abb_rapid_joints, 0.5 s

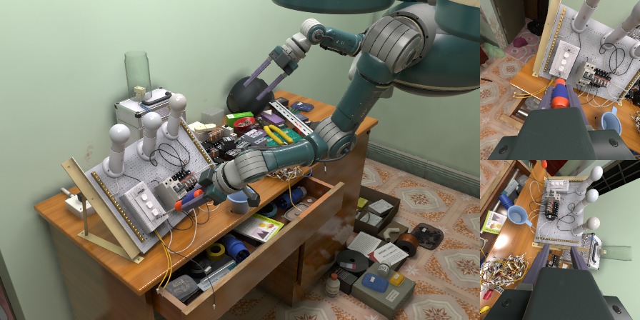R joints 52 8 -57 88 -137 65 127, 439 96 431, 43 57 -69, 75 19 63, 42. L joints 19 -2 73 91 -155 74 138, 342 455 281, 73 13 -67, 45 -83 34, 25. Torso joints 684. Camera -317 1025 909, 56 -65 -51, -75 -66 0
T_ROB_R: MoveAbsJ [52.5,8.2,-56.5,88.0,-137.3,64.5,127.4], vmax, fine, tool0;
T_ROB_R: g_MoveTo 42.4;
T_ROB_L: MoveAbsJ [18.9,-2.1,73.2,91.3,-154.7,74.4,138.1], vmax, fine, tool0;
T_ROB_L: g_MoveTo 25.2;
Set_torso [684.1];

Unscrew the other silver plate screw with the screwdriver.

T_ROB_L: MoveAbsJ [2.2,5.7,52.9,92.7,-145.2,63.6,89.0], vmax, fine, tool0;
T_ROB_L: g_MoveTo 0.0;
